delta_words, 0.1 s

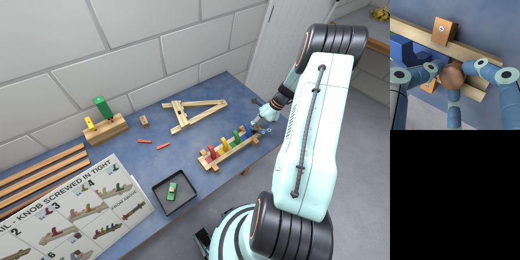R 306 711 515, -32 94 -12, 88 34 34, 27, tips 0 -24 147, 18 8 145, -19 9 145. Base. Camera 760, 0 82 58, 100 0 0

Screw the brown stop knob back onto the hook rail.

R down 1 near 1 cw 27 close 15t500516493i484495493m515493494 B500500500
